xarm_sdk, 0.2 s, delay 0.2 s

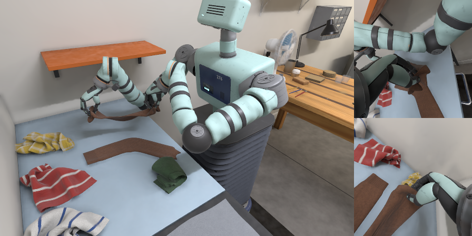R 580 -209 956, 0 0 -100, 99 -17 0, 1, tips 13 35 102, 17 48 104, 4 49 104. L 344 -123 958, 0 -1 -100, -62 78 0, 2, tips 13 -33 103, 18 -48 105, 4 -47 104. Base. Camera 727 594 1414, -49 -69 -53, -83 56 3
right.set_servo_cartesian([580.2, -209.4, 956.0, -179.9, -0.2, 80.5])
right.set_gripper_position(8)
right.move_thumb(13.3, 35.1, 102.1)
right.move_index(16.9, 48.2, 103.9)
right.move_middle(3.8, 48.9, 104.0)
left.set_servo_cartesian([344.2, -122.6, 958.3, -179.8, -0.2, -141.6])
left.set_gripper_position(18)
left.move_thumb(13.3, -33.3, 103.1)
left.move_index(18.0, -47.7, 104.6)
left.move_middle(3.6, -47.4, 104.2)
base.move(0.0, 0.0, 0.0)

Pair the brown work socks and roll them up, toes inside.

right.set_servo_cartesian([576.7, -190.9, 936.3, -179.8, -0.2, 84.2])
right.set_gripper_position(0)
right.move_thumb(13.8, 40.2, 99.8)
right.move_index(17.3, 43.8, 102.8)
right.move_middle(3.8, 47.9, 103.7)
left.set_servo_cartesian([347.4, -90.8, 938.2, -180.0, 0.0, -143.5])
left.set_gripper_position(4)
left.move_thumb(14.4, -42.3, 99.7)
left.move_index(16.7, -41.1, 101.6)
left.move_middle(3.8, -45.6, 103.1)
base.move(0.1, 0.1, 0.0)
